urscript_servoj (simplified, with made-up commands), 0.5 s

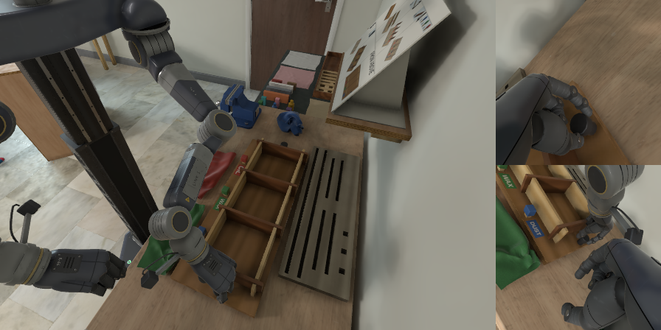R joints 88 78 -100 118 89 -49 -22, 393 -234 162, 4 4 -100, 67 74 5, 22, tips 15 21 124, 15 73 126, 6 43 74, -10 41 66, -22 39 59. L joints -9 59 -73 57 19 -74 76, 571 -89 52, 0 0 -100, -99 -12 0, 5, tips 2 -32 125, 29 -60 125, 7 -45 69, -9 -41 62, -22 -40 56. Torso joints 694. Base. Camera 738 -192 720, -41 54 -74, 79 62 1
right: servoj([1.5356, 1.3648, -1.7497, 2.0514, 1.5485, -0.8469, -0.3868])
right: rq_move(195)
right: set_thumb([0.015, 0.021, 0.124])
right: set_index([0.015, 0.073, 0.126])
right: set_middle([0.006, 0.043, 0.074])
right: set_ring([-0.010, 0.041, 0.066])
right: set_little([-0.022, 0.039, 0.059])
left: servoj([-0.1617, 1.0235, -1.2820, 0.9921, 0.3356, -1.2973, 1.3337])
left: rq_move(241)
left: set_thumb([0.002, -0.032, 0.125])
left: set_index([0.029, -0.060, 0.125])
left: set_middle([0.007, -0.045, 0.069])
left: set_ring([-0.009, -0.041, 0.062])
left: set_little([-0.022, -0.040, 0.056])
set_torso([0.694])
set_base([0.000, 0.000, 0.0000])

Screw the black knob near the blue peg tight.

right: servoj([1.5373, 1.3648, -1.7496, 2.0522, 1.5491, -0.8470, -0.3878])
right: rq_move(194)
right: set_index([0.015, 0.074, 0.126])
right: set_little([-0.021, 0.039, 0.059])
left: servoj([-0.1604, 1.0227, -1.2830, 0.9923, 0.3334, -1.2963, 1.3342])
left: rq_move(210)
left: set_thumb([0.006, -0.024, 0.125])
left: set_index([0.024, -0.069, 0.125])
set_base([0.000, 0.000, -0.0002])
